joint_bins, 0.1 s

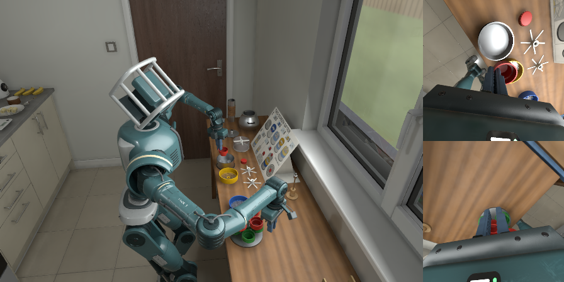R joints 79 54 -79 92 -96 92 -97, 496 -302 155, 0 0 -100, -72 -70 0, 13. L joints 105 78 -114 127 -94 74 -83, 363 306 146, 9 -7 -99, 74 -66 12, 3. Torso joints 413. Base. Camera 208 -1075 1057, 7 85 -53, 100 -10 -3

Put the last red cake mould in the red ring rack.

128 128 128 128 128 128 128 30 125 113 132 132 128 127 145 0 128 128 128 128
